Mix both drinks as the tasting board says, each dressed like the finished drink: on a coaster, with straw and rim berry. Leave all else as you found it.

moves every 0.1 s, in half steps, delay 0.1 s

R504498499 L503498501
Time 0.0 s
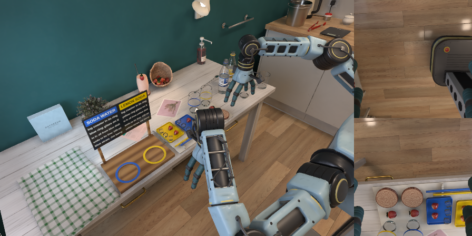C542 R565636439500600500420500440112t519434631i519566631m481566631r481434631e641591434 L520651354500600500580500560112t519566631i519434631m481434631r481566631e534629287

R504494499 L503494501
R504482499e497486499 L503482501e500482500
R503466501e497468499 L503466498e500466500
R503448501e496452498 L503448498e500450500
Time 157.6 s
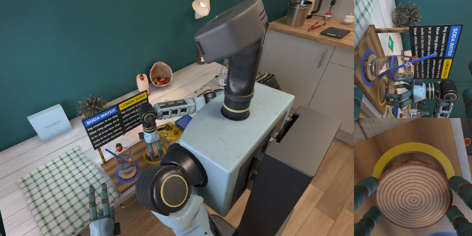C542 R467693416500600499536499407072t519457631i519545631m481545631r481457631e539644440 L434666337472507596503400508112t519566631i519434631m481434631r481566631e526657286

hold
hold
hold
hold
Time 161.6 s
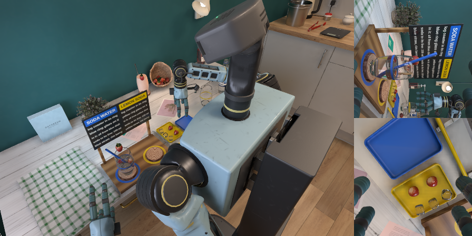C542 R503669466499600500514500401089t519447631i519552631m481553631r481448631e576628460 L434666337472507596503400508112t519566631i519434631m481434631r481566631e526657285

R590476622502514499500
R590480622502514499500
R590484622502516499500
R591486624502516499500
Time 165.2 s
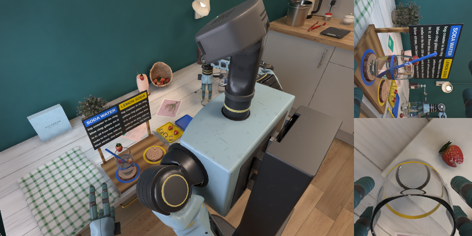C542 R539684515500600500493500400074t519455631i519545631m481546631r481455631e591622459 L434665337472507596503400508112t519566631i519434631m481434631r481566631e526657286

Rt500502500i500498500m500498500r500502500
Rt500505500i500491500m500492500r500509500
Rt500512498i500478497m500480497r500521497
Rt500521497i500466493m500468494r500533493
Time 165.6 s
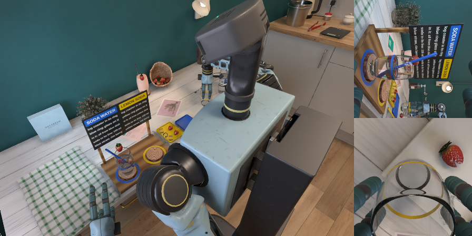C542 R539684515500600500493500400063t519461631i519540631m481540631r481460631e591622459 L434665337472507596503400508112t519566631i519434631m481434631r481566631e526657286

Ri500467492m500469493r500533492
hold
hold
R501476497
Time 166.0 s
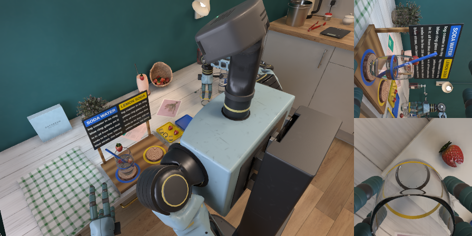C542 R539684515500600500493500400060t519462631i519539631m481538631r481461631e591622459 L434665338472507596503400508112t519566631i519434631m481434631r481566631e526657286

R498450494
R488422479500496500500
R472410456500490500500
R447428422500480500500
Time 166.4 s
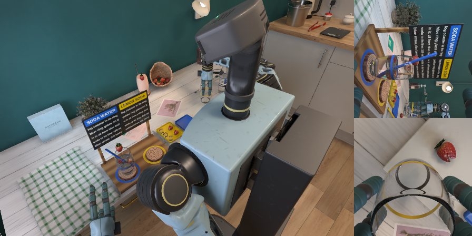C542 R538675514500600500494500400060t519462631i519539631m481538631r481461631e592620459 L434665338472507596503400508112t519566631i519434631m481434631r481566631e526657286

R424456392500470500500
R411480372500464500500
R405490364500462500500
R404492362498462501500
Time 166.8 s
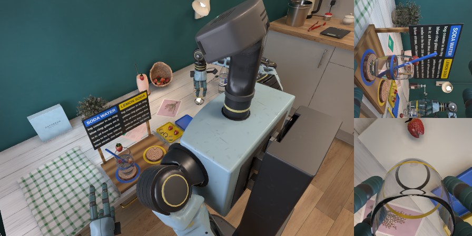C542 R524668494500600501514501401060t519462631i519539631m481538631r481461631e592620459 L434665338472507596503400508112t519566631i519434631m481434631r481566631e526657286

R404494362497462499500
R404494362497464499500
R404492362498464501500
R403492365498464501500
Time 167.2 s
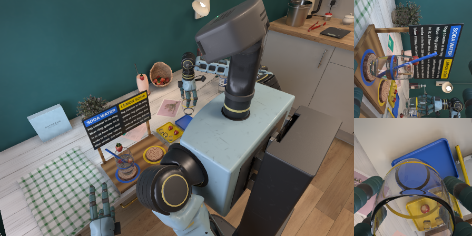C542 R509667473500600500532500405060t519462631i519539631m481538631r481461631e585623460 L434665338472507596503400508112t519566631i519434631m481434631r481566631e526657286

R405492364498462501500e402518499
R405492364498462501500e395500499
R405492364500462500500e391486496
R406492365500464500500e384482489
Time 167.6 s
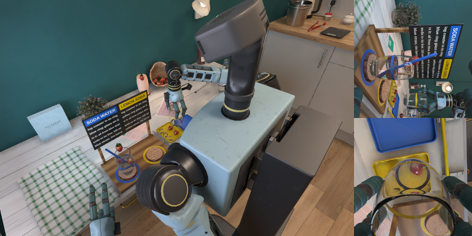C542 R492666450500600500553500415060t519462631i519539631m481538631r481461631e569627460 L434666337472507596503400508112t519566631i519434631m481434631r481566631e526656286

R406492365498464501500e380480480
R410492370498464501500e381484467
R415494379498466501500
R431506402498472501500
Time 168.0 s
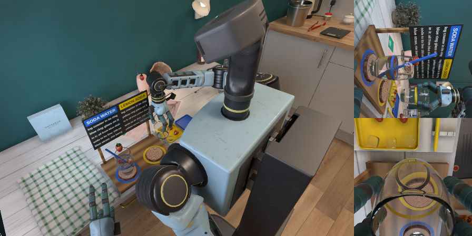C542 R476666428501600500570500428060t519462631i519539631m481538631r481461631e548624457 L434666337472507596503400508112t519566631i519434631m481434631r481566631e526657286

R449522426499480503500
R472536456499488503500
R487542477
R497532492
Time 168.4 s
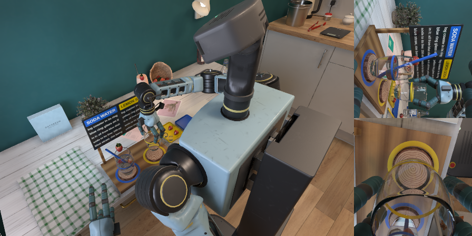C542 R467670416500600501578500437060t519462631i519539631m481538631r481461631e535625450 L434666337472507596503400508112t519566631i519434631m481434631r481566631e526656286

R501516497
hold
hold
hold
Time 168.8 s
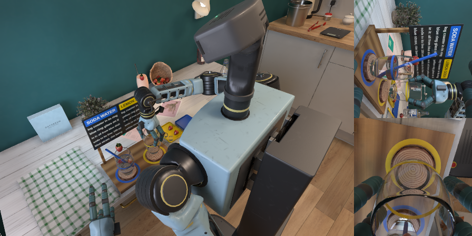C542 R467673415500600500578500437060t519462631i519539631m481538631r481461631e535626449 L434666337472507596503400508112t519566631i519434631m481434631r481566631e526656286

hold
hold
R504498502
hold
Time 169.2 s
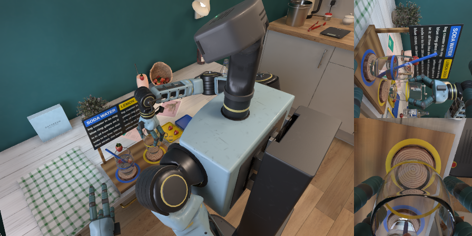C542 R467673415500600500578500437060t519462631i519539631m481538631r481461631e535626449 L434666337472507596503400508112t519566631i519434631m481434631r481566631e526656286

hold
hold
R502508499
R503518498
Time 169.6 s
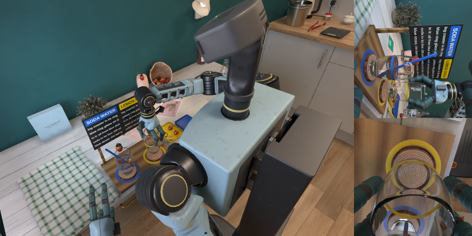C542 R467673416500600500578500437060t519462631i519539631m481538631r481461631e535627450 L434666337472507596503400508112t519566631i519434631m481434631r481566631e526656286

R503524498
R503522498
R503518501
R503512501t499519497i501468492m501470493r501532492
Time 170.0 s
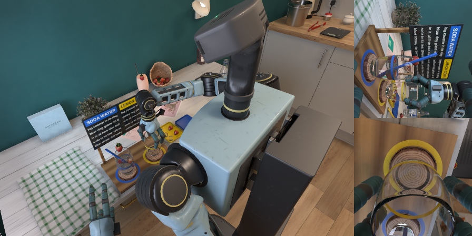C542 R467677415500600500578500437060t519462631i519539631m481538631r481461631e536628449 L434666337472507596503400508112t519566631i519434631m481434631r481566631e526656286

R503506501i501468492m501470493r501532492
Ri501468492m501470493r501532492
Ri501468492m501470493r501532492
R502498499i501468492m501470493r501532492
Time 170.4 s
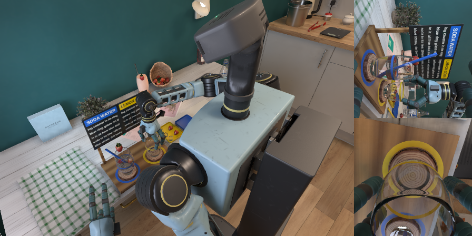C542 R467679416500600500578500437060t519462631i519539631m481538631r481461631e536629449 L434666337472507596503400508112t519566631i519434631m481434631r481566631e526656286

Ri501468492m501470493r501532492
Rt499514498i501475495m501477496r501525495
Rt500505499i500492499m500492499r500508499
Rt500499500i500501500m500501500r500499500
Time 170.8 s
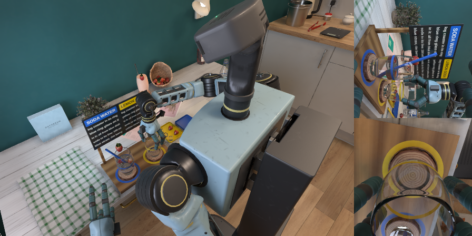C542 R467679416500600500578500437061t519462631i519539631m481538631r481461631e536629449 L434666337472507596503400508112t519566631i519434631m481434631r481566631e526656286

Rt500497500i500503500m500503500r500497500
Rt500495500i500505500m500505500r500495500
Rt500487500i500513500m500513500r500487500
Ri500511500
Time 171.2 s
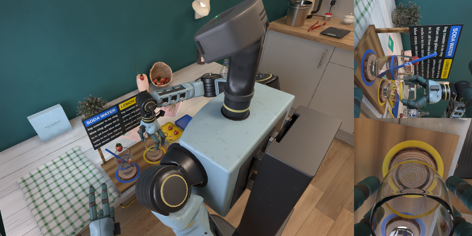C542 R467679415500600500578500437070t519457631i519543631m481542631r481457631e536629449 L434666337472507596503400508112t519566631i519434631m481434631r481566631e526656286

Rt499493500i500507500m500508500r500493500
hold
hold
R503496501
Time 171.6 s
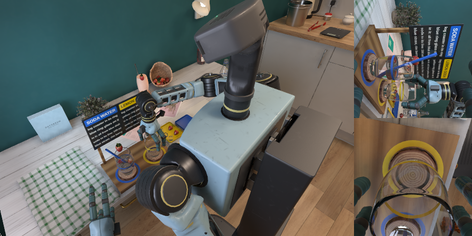C542 R467679415500600500578500437088t519448631i519552631m481552631r481448631e536629449 L434666337472507596503400508112t519566631i519434631m481434631r481566631e526656286

R503478501
R503452501t500507500i500494500m500494500r500506500
R505418504500498500500t500513500i500488500m500488500r500512500
R510398508500494500500t500513500i500488500r500512500e497442521
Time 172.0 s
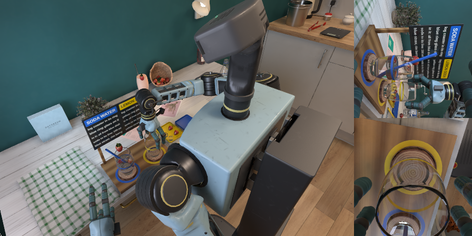C542 R467674416500600500578500437082t518452631i519549631m481549631r481450631e536627449 L434666337472507596503400508112t519566631i519434631m481434631r481566631e526656286

R516420513502474506500t500513500i500488500m500489500r500512500e512444528
R522458519501452512500t500512500i500488500m500488500r500512500
R530496526501432516500t500512500i500488500m500488500r500512500
R534514532501422519500t500511500i500488500m500488500r500512500
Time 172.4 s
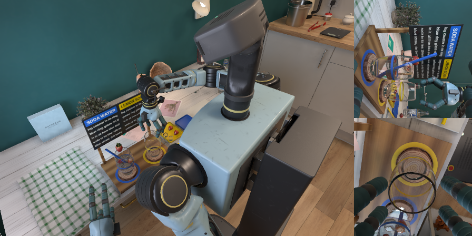C542 R470662418495600500588505452051t518468631i519535631m481535631r481465631e538619454 L434666337472507596503400508112t519566631i519434631m481434631r481566631e526657286

R539522536501418519500t500505500i500494500m500489500r500510500
R539522536502416521500t500504500i500495500m500494500r500505500e583512526
R537522537503416519500i500496499m500497499r500503499e585514522
R536522539502416521500t500509498i500486497m500488497r500512497
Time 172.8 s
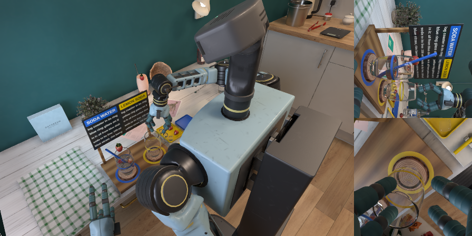C542 R476666424484599496599516499034t518476631i519526631m481525631r481475631e551620459 L434666337472507596503400508112t519566631i519434631m481434631r481566631e526657285

R533524541502416521500t500503500i500494499m500494499r500506499
R528522541502416521500t500498501i500500501m500501501r500500501
R525522544505416521500m500505501
R522522543509418523500i500504501r500496501
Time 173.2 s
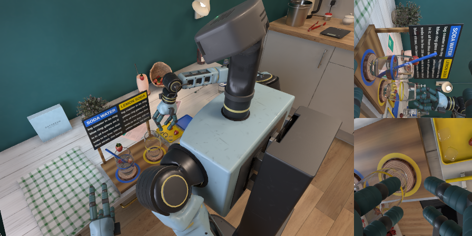C542 R481670431476596487584527546025t518479631i519520631m481520631r481480630e565622462 L434666337472507596503400508112t519566631i519434631m481434631r481566631e526657285

R520524544514420527500t500499500
R516524545519422531500
R513522544521424534500
R510522547522424536500
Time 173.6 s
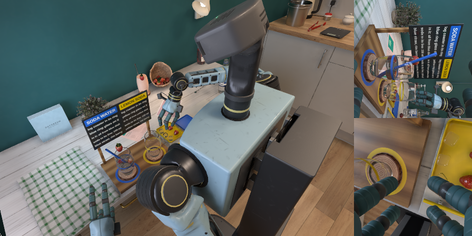C542 R484674439469593481548533581030t518477631i519523631m481523631r481477631e575621462 L434666337472507596503400508112t519566631i519434631m481434631r481566631e526657285

R506522549523424538500
R503524551525424536500
R500522553525426536500
R499524552525426536500
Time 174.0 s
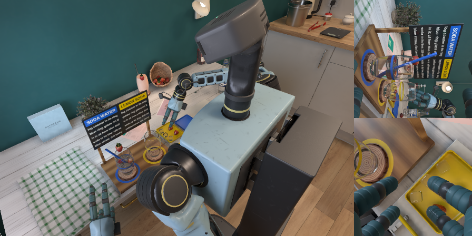C542 R484678447458588477501526597030t518477631i519523631m481523631r481477631e583622461 L434666337472507596503400508112t519566631i519434631m481434631r481566631e526657285

R499522549524428535500
R500520543522432533500
R500514532519442528500
R500514522516452523500
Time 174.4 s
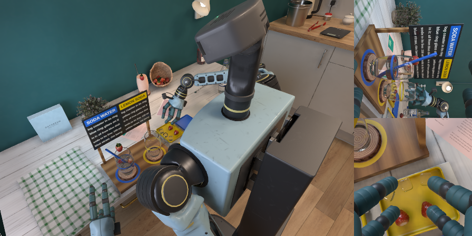C542 R484682456453582469457509590030t518477631i519523631m481523631r481477631e584623460 L434666337472507596503400508112t519566631i519434631m481434631r481566631e526657285

R498522516510468515500
R499532513
R501526509
R502514503
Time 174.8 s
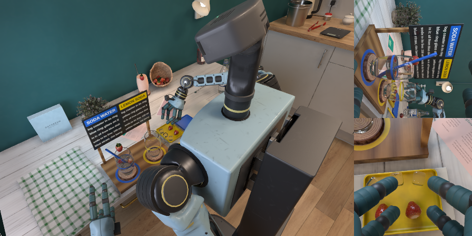C542 R483686459452580464441500581030t518477631i519523631m481523631r481477631e583626460 L434666337472507596503400508112t519566631i519434631m481434631r481566631e526657285

hold
hold
hold
hold
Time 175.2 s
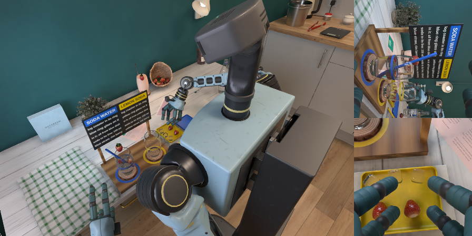C542 R484687459452580465441500581030t518477631i519523631m481523631r481477631e582627459 L434665337472507596503400508112t519566631i519434631m481434631r481566631e526657285

hold
R499498498
hold
hold
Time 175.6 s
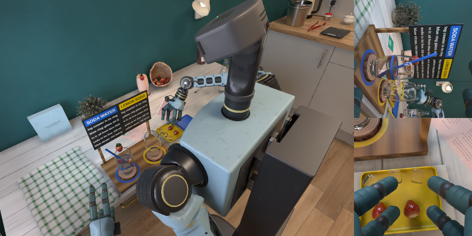C542 R483687459452580465441500581030t518477631i519523631m481523631r481477631e582627459 L434666337472507596503400508112t519566631i519434631m481434631r481566631e526657285

hold
R499514496
R501530494
R501542494
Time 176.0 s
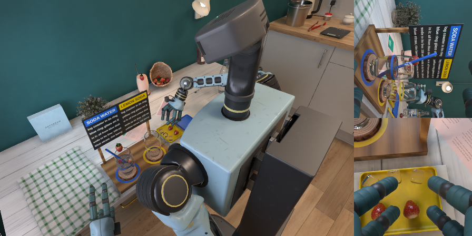C542 R483688459452580465441500581030t518477631i519523631m481523631r481477631e582627459 L434666337472507596503400508112t519566631i519434631m481434631r481566631e526657285

R502544496
R501540497
R501532497
R502518499
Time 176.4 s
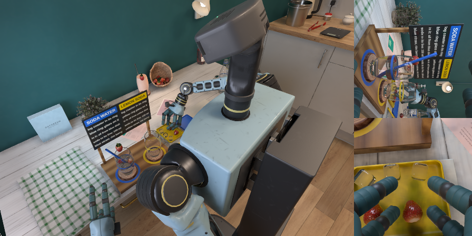C542 R483696459452580464441500581030t518477631i519523631m481523631r481477631e581630458 L434666337472507596503400508112t519566631i519434631m481434631r481566631e526657285

R502508499
hold
Rt500505500i500495500m500495500r500505500
hold
